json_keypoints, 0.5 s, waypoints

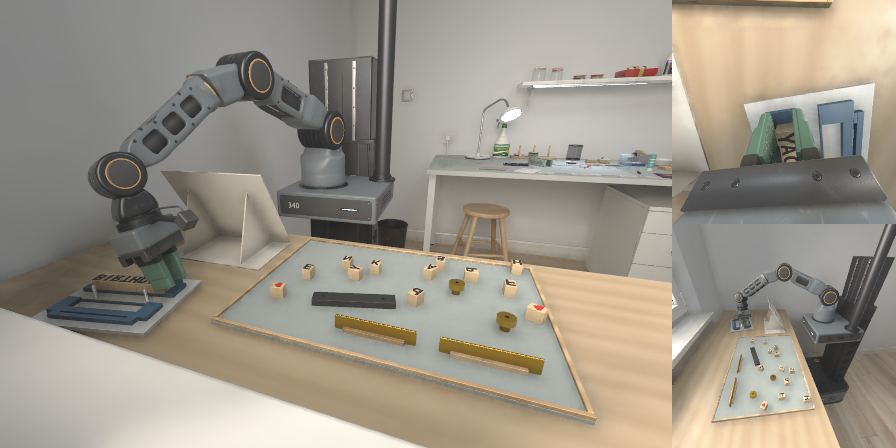R 617 -85 40, -5 27 -96, 98 18 -1, 23. Base. Camera 996 361 312, -89 -31 -33, -32 95 -1
{"arm": {"points": [623.4, -116.8, 155.4, 595.8, -88.7, 40.0, 637.9, -81.0, 39.8]}, "base": [0.0, 0.0, 0.000]}

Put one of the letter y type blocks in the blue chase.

{"arm": {"points": [623.5, -116.8, 152.3, 588.5, -90.0, 37.0, 645.4, -79.6, 36.7]}}
